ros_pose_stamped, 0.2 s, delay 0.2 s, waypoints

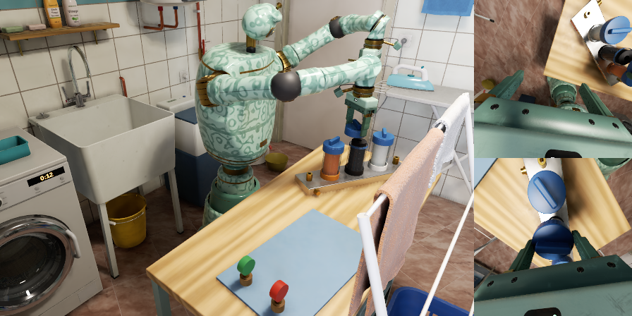R 542 -26 1063, -1 -1 -100, -81 58 1, 73. L 484 247 1168, 0 0 -100, 0 -100 0, 110. Base. Camera 835 -1160 1539, -51 72 -47, 82 58 -1
right_pose: {position: {x: 0.5422, y: -0.0262, z: 1.0628}, orientation: {x: 0.456, y: -0.890, z: 0.000, w: 0.007}}
right_gripper: {position: 0.0725}
left_pose: {position: {x: 0.4838, y: 0.2468, z: 1.1679}, orientation: {x: -1.000, y: 0.000, z: -0.001, w: 0.000}}
left_gripper: {position: 0.1100}
base: {forward: 0.0000, left: 0.0000, turn_left: 0.000}

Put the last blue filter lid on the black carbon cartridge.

right_pose: {position: {x: 0.5446, y: -0.0123, z: 1.0448}, orientation: {x: 0.474, y: -0.881, z: -0.001, w: 0.001}}
right_gripper: {position: 0.0635}
left_pose: {position: {x: 0.4841, y: 0.2462, z: 1.1685}, orientation: {x: -1.000, y: -0.001, z: 0.000, w: 0.000}}
base: {forward: -0.0001, left: 0.0001, turn_left: 0.000}
